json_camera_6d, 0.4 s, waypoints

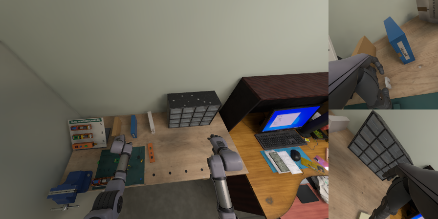R 309 240 696, 21 52 83, -7 -84 54, 96, tips 15 -12 123, 26 105 124, 5 106 125, -16 106 122, -40 102 103. L -333 282 921, -1 62 79, 41 72 -56, 22, tips 16 -21 108, 23 -72 109, 5 -43 74, -11 -40 66, -27 -38 59. Base. Camera 1804, 0 -62 -79
{"right": {"position": [0.309, 0.240, 0.696], "rotation": [-0.975, 0.173, 0.142, -0.070, -0.839, 0.539], "gripper": 0.096, "thumb": [0.015, -0.012, 0.123], "index": [0.026, 0.105, 0.124], "middle": [0.005, 0.106, 0.125], "ring": [-0.016, 0.106, 0.122], "little": [-0.040, 0.102, 0.103]}, "left": {"position": [-0.333, 0.282, 0.921], "rotation": [0.914, -0.317, 0.255, 0.407, 0.721, -0.561], "gripper": 0.022, "thumb": [0.016, -0.021, 0.108], "index": [0.023, -0.072, 0.109], "middle": [0.005, -0.043, 0.074], "ring": [-0.011, -0.040, 0.066], "little": [-0.027, -0.038, 0.059]}, "base": [0.000, 0.000, 0.000]}

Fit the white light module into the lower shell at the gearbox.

{"right": {"position": [0.309, 0.239, 0.696], "rotation": [-0.975, 0.173, 0.142, -0.070, -0.839, 0.539], "gripper": 0.096, "thumb": [0.015, -0.012, 0.123], "index": [0.026, 0.105, 0.124], "middle": [0.005, 0.106, 0.125], "ring": [-0.016, 0.106, 0.122], "little": [-0.040, 0.102, 0.103]}, "left": {"position": [-0.334, 0.289, 0.934], "rotation": [0.913, -0.317, 0.255, 0.407, 0.722, -0.560], "gripper": 0.022, "thumb": [0.016, -0.021, 0.108], "index": [0.023, -0.072, 0.109], "middle": [0.005, -0.043, 0.074], "ring": [-0.012, -0.041, 0.066], "little": [-0.027, -0.038, 0.059]}, "base": [0.000, 0.000, 0.000]}
